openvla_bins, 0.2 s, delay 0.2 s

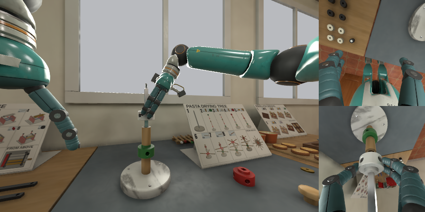R -40 22 371, -50 87 -5, 6 -2 -100, 50, tips 0 -36 145, 12 30 146, -12 31 146. L -212 61 144, 1 100 0, 86 0 51, 126, tips 0 75 145, 12 -74 147, -12 -74 147. Base. Head -31 0. Camera 253, 0 -100 0

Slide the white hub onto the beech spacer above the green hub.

128 133 128 128 126 128 71 128 128 128 128 128 128 128 128 128 128 128 128 128 128 128 255 128 128 128 128 128 128 128 128 128 128 128 128 128 128
